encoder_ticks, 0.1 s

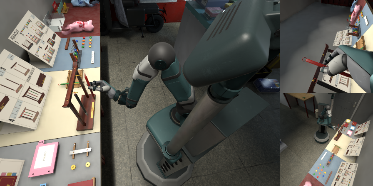R joints -49 26 141 -100 113, 371 397 1049, 0 85 53, 100 3 -4, 0, tips 15 34 125, 16 54 125, 6 44 66. Torso joints 497. Base. Camera -118 418 1576, 50 -33 -80, -51 -86 4
1490,2344,3650,908,3330,0,15,34,125,16,54,125,6,44,66,497,0,0,2048

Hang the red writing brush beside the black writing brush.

1485,2451,3596,854,3330,1,16,42,122,18,46,122,6,44,66,497,0,0,2048
